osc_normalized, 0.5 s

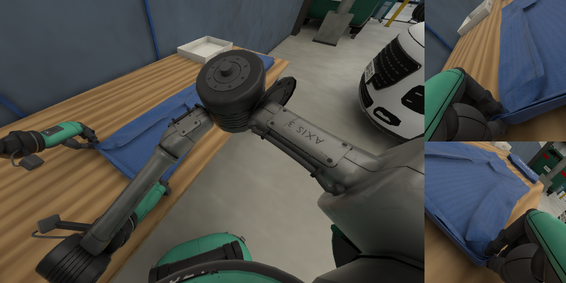R 331 85 24, 26 -15 -95, 82 -48 31, 0, tips 14 46 124, 23 54 127, 3 44 124, -13 47 122, -27 49 110. L 556 288 26, 24 -19 -95, -74 59 -30, 0, tips 15 -37 125, 22 -51 126, 3 -48 126, -13 -47 122, -28 -49 110. Base. Head -15 42. Camera 153 -21 446, 59 -19 -78, -26 -97 4

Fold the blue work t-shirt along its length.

[-0.003, 0.006, -0.007, 0.000, 0.000, 0.000, 1.00, 0.000, 0.000, 0.000, 0.000, 0.000, 0.000, 0.000, 0.000, 0.000, 0.000, 0.000, 0.000, 0.000, 0.000, 0.000, -0.006, 0.007, -0.004, 0.000, 0.000, 0.000, 1.00, 0.000, 0.000, 0.000, 0.000, 0.000, 0.000, 0.000, 0.000, 0.000, 0.000, 0.000, 0.000, 0.000, 0.000, 0.000, 0.000, 0.000, 0.000, 0.000, 0.000]
